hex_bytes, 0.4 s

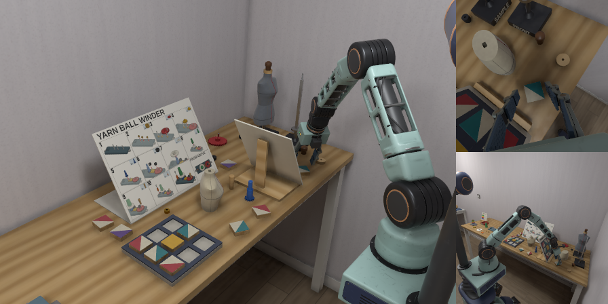R 307 776 1385, -7 93 37, 99 1 17, 66. Base. Camera 832, 1 48 88, 100 -3 0

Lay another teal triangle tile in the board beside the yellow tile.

7CD80D85A800800800922800800800
